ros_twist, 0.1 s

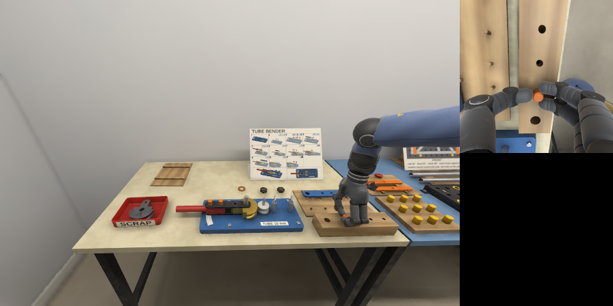R 730 -283 57, -6 -2 -100, -96 -28 6, 9, tips 0 -17 158, 15 13 160, -15 15 160. Base. Camera 145 18 585, 86 24 -44, 26 -97 -1

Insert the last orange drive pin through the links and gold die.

twist: {linear: {x: 0.000, y: 0.000, z: 0.000}, angular: {x: 0.00, y: 0.00, z: 0.00}}
gripper: {position: 0.005}
thumb: {thumb_x: 0.000, thumb_y: 0.000, thumb_z: 0.000}
index: {index_x: 0.000, index_y: 0.000, index_z: 0.000}
middle: {middle_x: 0.000, middle_y: 0.000, middle_z: 0.000}
cmd_vel: {linear: {x: 0.000, y: 0.000}, angular: {z: 0.00}}
